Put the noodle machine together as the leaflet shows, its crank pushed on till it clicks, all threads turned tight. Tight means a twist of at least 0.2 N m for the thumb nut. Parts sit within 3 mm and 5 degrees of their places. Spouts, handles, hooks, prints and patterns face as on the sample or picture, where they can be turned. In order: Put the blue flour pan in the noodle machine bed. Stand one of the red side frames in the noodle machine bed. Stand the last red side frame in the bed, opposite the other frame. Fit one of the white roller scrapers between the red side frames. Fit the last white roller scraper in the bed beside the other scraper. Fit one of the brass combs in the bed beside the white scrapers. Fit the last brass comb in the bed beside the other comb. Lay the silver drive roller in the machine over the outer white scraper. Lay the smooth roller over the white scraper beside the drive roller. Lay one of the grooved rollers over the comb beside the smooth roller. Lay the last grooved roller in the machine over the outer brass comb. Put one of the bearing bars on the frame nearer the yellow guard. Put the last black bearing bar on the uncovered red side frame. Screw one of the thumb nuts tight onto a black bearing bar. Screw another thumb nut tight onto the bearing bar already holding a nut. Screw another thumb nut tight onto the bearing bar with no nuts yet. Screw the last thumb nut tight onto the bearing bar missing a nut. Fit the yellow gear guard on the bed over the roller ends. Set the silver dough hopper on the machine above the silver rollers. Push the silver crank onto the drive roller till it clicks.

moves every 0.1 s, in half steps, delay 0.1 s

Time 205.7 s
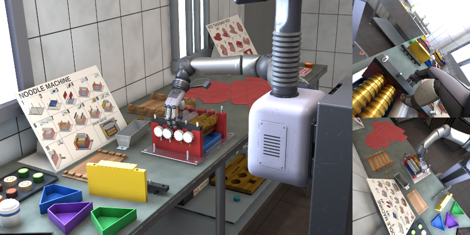C520 R494647638499600499446498416027t512520604i520559605m506559605r492535553e573599633

R499448494500508498500e506490499
R499438492502522498500
R494442485504536498500
R489456475504544498500
R484472463504550496500
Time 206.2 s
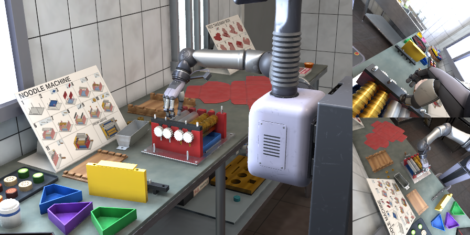C520 R493637636500600500434500425027t512520604i520559605m506559605r492534555e576596633

R481484458504550496500
R479490454504552496500
R479494454504552496500
R477494452502552498500
R477496452502550496500
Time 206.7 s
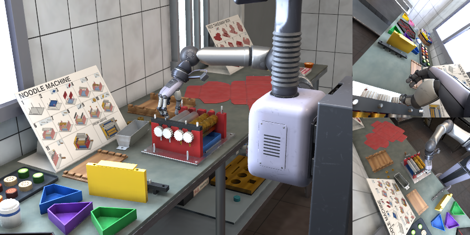C520 R490635629504600502413504450027t512520604i520559605m506559605r492534555e580593632

R477496452502550496500e496484496
R477496450502550496500e490486497
R477498450502552496500e485480496
R477498450502552496500
R477498450499552494500
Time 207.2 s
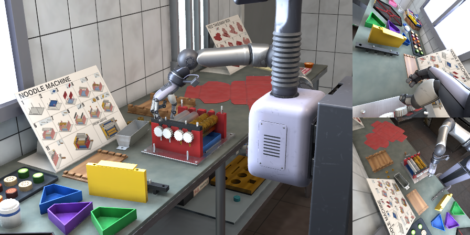C520 R485635620508600501402508483027t512520604i520559605m506559605r492534555e579590631

R477498452499552494500
R477498452499552494500
R479498452500552496500
R479498452500552496500
R479498452500552496500e450470481
